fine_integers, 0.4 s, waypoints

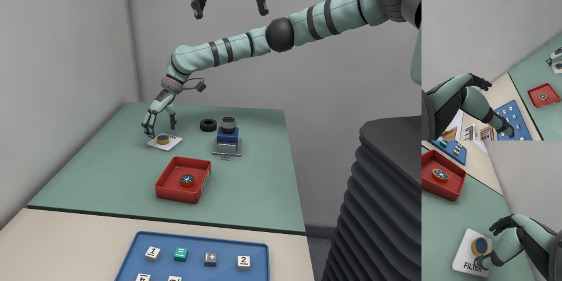R 596 -369 48, 0 0 -100, 82 57 0, 60, tips 13 3 104, 18 75 106, 3 75 105. L 463 -71 397, 0 0 -100, -100 0 0, 81, tips 13 10 103, 18 -89 104, 3 -90 105. Base. Camera 558 409 448, -11 -86 -49, -99 13 0
59631,-36914,4779,-14619,-27772,-29,5968,1257,271,10447,1816,7499,10553,332,7500,10549,46292,-7078,39652,22222,-22199,-40,8060,1270,1029,10332,1784,-8901,10427,342,-8950,10525,0,0,0

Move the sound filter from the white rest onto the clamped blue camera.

59586,-36936,4471,-14652,-27791,2,5622,1257,571,10447,1816,7299,10553,333,7200,10549,46259,-7082,39663,22216,-22195,-52,8060,1270,1029,10332,1784,-8901,10427,342,-8950,10525,-8,-5,0
